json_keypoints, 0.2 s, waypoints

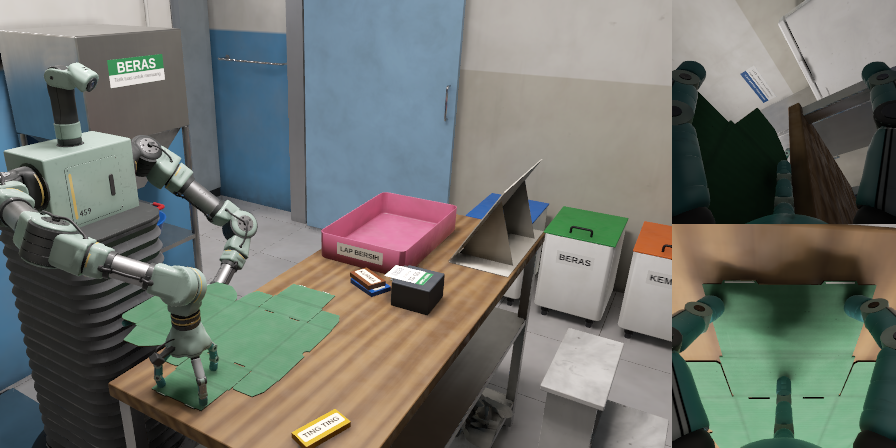R 626 -202 866, -1 1 -100, -89 46 1, 117, tips 0 -66 146, 58 34 146, -57 33 147. L 329 -77 787, 5 -100 4, 0 -4 -100, 142, tips 0 82 147, 71 -41 147, -71 -41 147. Base. Camera 1438 -922 1664, -49 79 -38, 85 53 1
{"right": {"points": [627.6, -203.1, 986.2, 687.1, -233.1, 865.3, 565.5, -170.5, 867.2], "thumb": [0.0, -66.5, 145.6], "index": [57.8, 33.6, 146.2], "middle": [-57.2, 32.8, 146.7]}, "left": {"points": [323.3, 43.1, 783.0, 329.1, -79.7, 706.3, 328.3, -73.8, 868.3], "thumb": [0.0, 81.9, 146.6], "index": [71.5, -40.8, 146.5], "middle": [-71.1, -41.0, 146.7]}, "base": [0.0, 0.0, 0.000]}

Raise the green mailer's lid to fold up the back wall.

{"right": {"points": [624.7, -203.6, 962.3, 679.0, -231.3, 842.4, 571.0, -175.5, 842.2], "thumb": [0.0, -66.4, 146.8], "index": [48.8, 28.7, 148.2], "middle": [-61.0, 30.0, 147.5]}, "left": {"points": [324.7, 42.4, 783.2, 330.4, -80.2, 706.3, 329.9, -74.6, 868.4], "thumb": [0.0, 81.6, 147.2], "index": [71.5, -40.7, 146.6], "middle": [-70.6, -41.5, 146.8]}, "base": [0.0, -0.1, 0.000]}
